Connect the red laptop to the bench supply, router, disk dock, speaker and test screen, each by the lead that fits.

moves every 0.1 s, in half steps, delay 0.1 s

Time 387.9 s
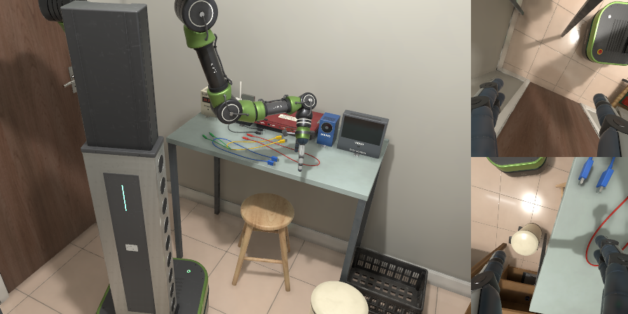C532 R570726614500600500509500600126t500425646i512574647m488574647e491662600 L369725730500600500491500400126t500575645i512426647m488426647e363639667

R499498497 L499498497
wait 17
R496498501501500498500t500501500i500499500m500499500 L498498499503500499500t500499500i500501500m500501500
R484494505506504494500t500509500i500491500m500491500 L498498506509500499500t500491500i500509500m500509500
R467492512514510488500t500512500i500488500m500488500 L498500514518500497500t500488500i500512500m500512500
R436486523531520483500t500511499i500489499m500489499 L498500508528500497500t500489500i500511500m500511500
R408480535545528479500t500510499i500490499m500490499 L497500491537500495500t500489500i500511500m500511500
R389472543554534484500t500511500i500489500m500489500 L493496464543504497500t500489500i500511500m500511500
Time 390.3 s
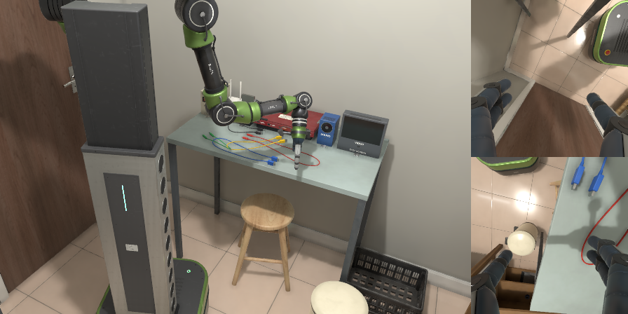C532 R566725617506600507514492599108t500437646i512562647m488562647e484664598 L369725732501600508491509401109t500564646i512438647m488438647e362643662

R381470549556536489500t500512500i500488500m500488500 L488488446545510498500t500489500i500511500m500511500
R379470553551536498500t500512500i500488499m500488499 L483478448544520500500t500489500i500511500m500511500
R378470557544538502500t500512495i500488494m500488494 L481468460541530503500t500489497i500511496m500511496
R379470559529540507500t500512490i500487489m500487489 L477454467539544511500t500489492i500511491m500511491
R381472560515542507500t500513485i500487486m500487486 L471440467536556518500t500488486i500513485m500513485
